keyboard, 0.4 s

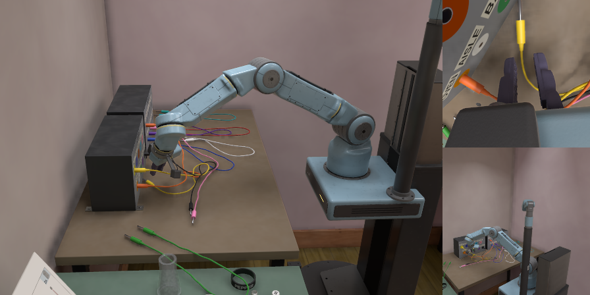R -206 679 1256, -33 91 27, 63 0 78, 20. Base. Camera 748, 1 43 90, 100 -1 0

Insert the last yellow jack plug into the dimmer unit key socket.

> a5 f10 e4
